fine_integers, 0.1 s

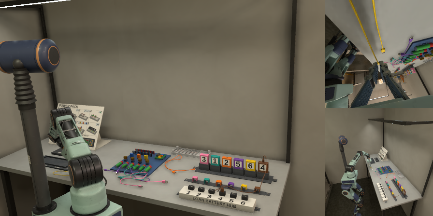R 334 385 913, 19 -76 -62, 97 24 0, 8. Base. Camera -607 -933 1644, 74 63 -26, 64 -77 -6
33360,38513,91350,14424,18436,-6922,830,0,0,0

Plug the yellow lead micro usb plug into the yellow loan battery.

34918,35853,96367,14036,18396,-6970,0,3,-14,0
